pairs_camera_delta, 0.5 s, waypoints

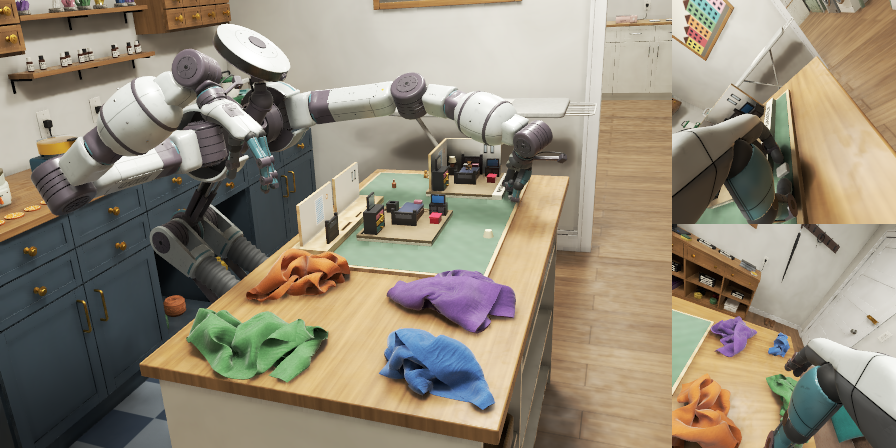R -184 -101 1407, 8 94 34, 68 20 -71, 119, tips 21 -14 152, 30 130 154, 6 130 155. L 541 -78 2032, -19 90 39, -9 38 -92, 14, tips 24 -33 133, 26 -82 135, 9 -54 93. Base. Camera 670, -7 -94 -34

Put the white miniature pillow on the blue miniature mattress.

R: position x=+0 y=+0 z=+0 thumb thumb_x=+0 thumb_y=+0 thumb_z=+0 | L: position x=+0 y=+1 z=+0 rotation rx=-0.1 ry=+0.0 rz=-0.2 grip=-7 thumb thumb_x=+0 thumb_y=-5 thumb_z=+0 index index_x=+1 index_y=+5 index_z=+0 middle middle_x=+0 middle_y=+0 middle_z=+0 | base forward=+0 left=+0 turn_left=+0.0
